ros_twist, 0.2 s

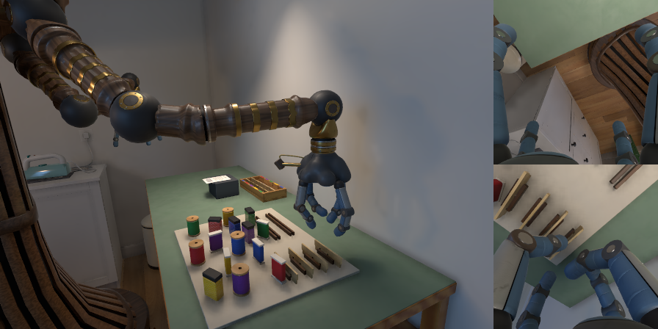R 501 -845 105, 0 1 -100, 94 -35 0, 39, tips 0 -29 179, -6 0 150, 0 29 179, -60 0 179. L 447 139 252, 0 0 -100, 0 -100 0, 195, tips 0 110 179, 110 0 179, 0 -110 179, -110 0 179. Base. Camera -55 -1157 409, 67 70 -24, 71 -70 -5

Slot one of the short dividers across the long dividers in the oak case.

right_twist: {linear: {x: -0.033, y: -0.063, z: -0.006}, angular: {x: 0.00, y: 0.00, z: 0.00}}
right_gripper: {position: 0.039}
right_thumb: {thumb_x: 0.000, thumb_y: 0.000, thumb_z: 0.000}
right_index: {index_x: -0.025, index_y: 0.000, index_z: -0.037}
right_middle: {middle_x: 0.000, middle_y: 0.000, middle_z: 0.000}
right_ring: {ring_x: 0.000, ring_y: 0.000, ring_z: 0.000}
left_twist: {linear: {x: 0.000, y: 0.000, z: 0.000}, angular: {x: 0.00, y: 0.00, z: 0.00}}
left_gripper: {position: 0.195}
left_thumb: {thumb_x: 0.000, thumb_y: 0.000, thumb_z: 0.000}
left_index: {index_x: 0.000, index_y: 0.000, index_z: 0.000}
left_middle: {middle_x: 0.000, middle_y: 0.000, middle_z: 0.000}
left_ring: {ring_x: 0.000, ring_y: 0.000, ring_z: 0.000}
cmd_vel: {linear: {x: 0.000, y: 0.000}, angular: {z: 0.00}}
